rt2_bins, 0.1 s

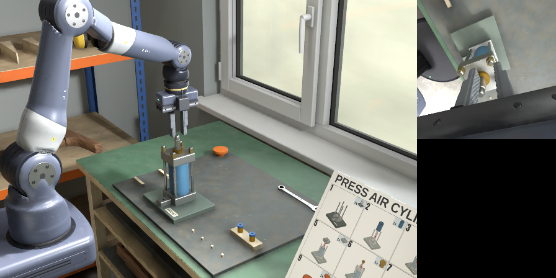R 494 55 227, 0 1 -100, 100 -9 0, 24. Base. Camera -233 -1166 826, 52 76 -40, 82 -57 -2

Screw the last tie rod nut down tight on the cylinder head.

0 119 128 129 128 128 157 199 128 128 128
